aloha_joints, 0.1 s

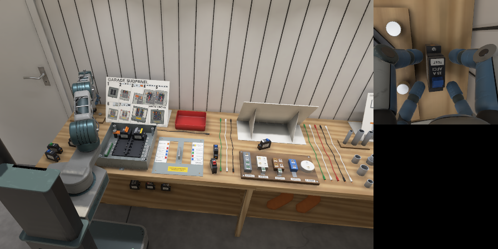R joints -1 -21 68 43 -10 56 75, 761 263 852, 17 18 -97, 72 -69 0, 62, tips 0 -40 157, 41 0 158, 0 40 158, -40 0 157. Torso joints 597. Base. Camera -621 -589 1939, 76 9 -65, 13 -99 1
[-0.019, -0.366, 1.185, 0.749, -0.182, 0.975, 1.314, 0.38, 0.000, -0.040, 0.157, 0.041, 0.000, 0.158, 0.000, 0.040, 0.158, -0.040, 0.000, 0.157, 0.597, 0.000, 0.000, 0.000]

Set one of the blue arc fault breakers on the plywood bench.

[-0.017, -0.369, 1.190, 0.756, -0.179, 0.963, 1.311, 0.38, 0.000, -0.040, 0.157, 0.041, 0.000, 0.158, 0.000, 0.041, 0.157, -0.041, 0.000, 0.157, 0.597, 0.000, 0.000, 0.000]
